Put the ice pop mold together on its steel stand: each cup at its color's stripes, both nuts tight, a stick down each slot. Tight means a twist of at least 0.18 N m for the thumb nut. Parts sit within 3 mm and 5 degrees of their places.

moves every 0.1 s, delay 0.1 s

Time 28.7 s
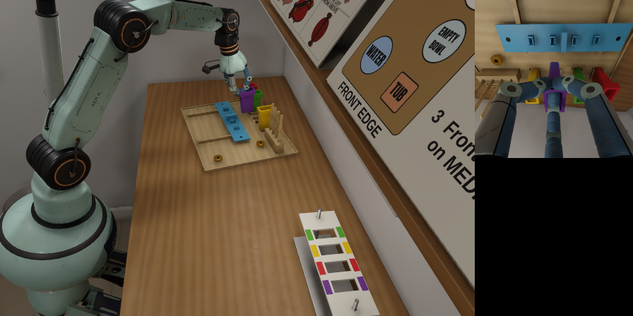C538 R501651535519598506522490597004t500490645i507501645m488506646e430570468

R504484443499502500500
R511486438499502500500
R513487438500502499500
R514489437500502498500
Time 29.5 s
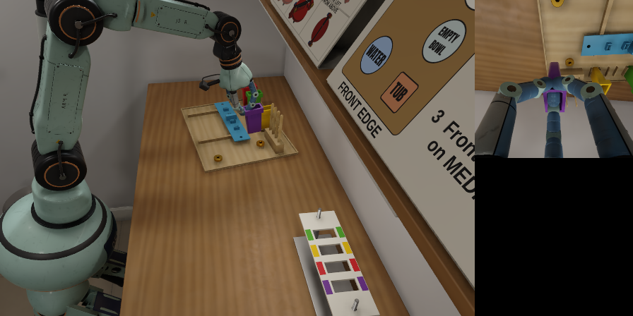C538 R508642486522597506526489596004t500490645i507501645m488506646e418560446

R515499436500503498500
R515500437500503498500
R514499435499502498500
R514499435499502498500
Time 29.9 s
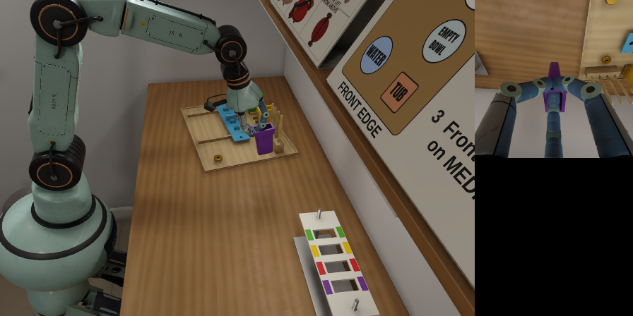C538 R515641454526596505529487595004t500490645i507501645m489506646e415559441

R514500437499503498500
R514500437500503498500
R514500436500502498500
R514500436499502498500
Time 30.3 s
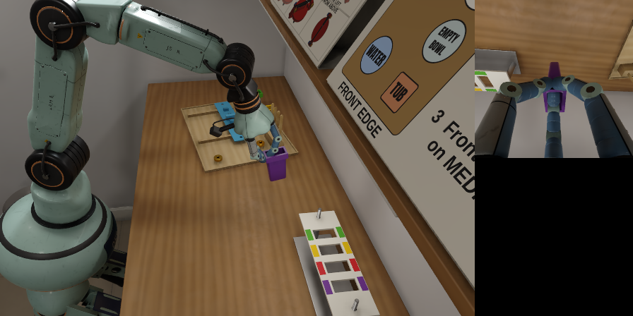C538 R519641430528596505531486594004t500490645i507501645m489506646e419560438

R515499436499502498500
R515499436500502498500
R514499436500502498500
R514498436499502498500
